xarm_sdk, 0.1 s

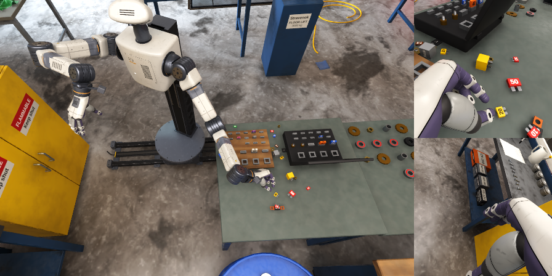R 520 19 1220, 0 0 -100, 100 0 0, 96, tips 15 -12 123, 21 106 124, 4 106 125, -13 107 122, -28 104 102. L 325 833 928, 17 67 -72, 97 -24 0, 2, tips 15 -34 125, 16 -59 125, 6 -44 75, -10 -40 66, -22 -39 59. Base. Camera 762 753 2019, -43 -26 -86, -46 89 -4
right.set_servo_cartesian([520.1, 18.9, 1220.0, 180.0, 0.0, 89.9])
right.set_gripper_position(850)
right.move_thumb(15.0, -12.0, 123.1)
right.move_index(21.1, 105.6, 124.2)
right.move_middle(4.0, 106.3, 125.3)
right.move_ring(-12.5, 106.7, 121.6)
right.move_little(-28.1, 104.4, 102.2)
left.set_servo_cartesian([325.2, 832.6, 927.5, 179.9, -43.8, 76.2])
left.set_gripper_position(19)
left.move_thumb(15.2, -34.2, 124.7)
left.move_index(16.1, -59.0, 125.0)
left.move_middle(6.0, -43.6, 74.9)
left.move_ring(-9.6, -40.0, 66.4)
left.move_little(-21.5, -38.9, 59.3)
base.move(0.0, 0.0, 0.0)

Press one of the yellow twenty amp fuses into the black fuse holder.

right.set_servo_cartesian([520.5, 19.0, 1219.8, 180.0, 0.0, 89.9])
left.set_servo_cartesian([325.5, 833.6, 926.5, 180.1, -44.0, 75.9])
left.move_thumb(15.2, -33.4, 123.9)
left.move_index(16.0, -59.4, 125.0)
left.move_middle(6.0, -43.5, 74.9)
left.move_ring(-9.6, -40.0, 66.6)
left.move_little(-21.4, -38.9, 59.2)
base.move(0.0, 0.2, 0.0)
